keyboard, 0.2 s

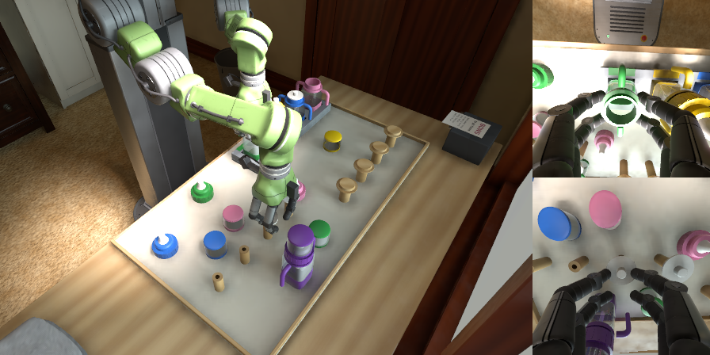R 14 664 516, 0 100 0, 62 0 79, 27, tips 18 -21 147, 18 21 147, -18 21 147, -18 -21 146. L -34 645 801, 0 100 0, 60 0 80, 43, tips 18 29 146, 18 -30 147, -18 -30 146, -18 29 146. Base. Camera 760, 0 72 69, 100 0 0

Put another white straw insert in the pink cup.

R> x7 thumb 0 5 0 index 0 -5 0 middle 0 -5 0 ring 0 5 0 L> x15 thumb 1 6 2 index -1 -10 4 middle -1 -9 3 ring -1 9 3
